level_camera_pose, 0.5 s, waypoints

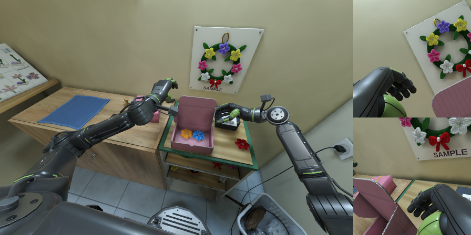R 190 396 397, -86 49 -10, -10 3 99, 37, tips 15 20 124, 21 73 125, 4 73 125, -13 73 122, -28 76 109. L -12 309 464, 38 67 63, -13 72 -68, 45, tips 15 -17 124, 21 -77 125, 4 -77 125, -12 -77 121, -27 -79 109. Base. Camera 1346, 0 71 70, 100 0 0
R548599349414549490490503599037t500500500i500500500m500500500r500500500l500500500 L497577366538567563487572432045t500500500i500500500m500500500r500500500l500500500 B500500500

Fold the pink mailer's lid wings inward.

R546599349414549488488503599037r499500500 L498577366538567563487572432045
